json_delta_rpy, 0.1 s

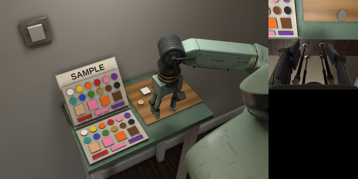R 519 -23 141, 1 1 -100, -6 -100 -1, 60. Base. Camera 63 354 833, 61 -35 -72, -51 -86 -1

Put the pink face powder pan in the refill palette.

{"arm": {"position": {"x": -1.0, "y": -2.9, "z": 1.2}}}
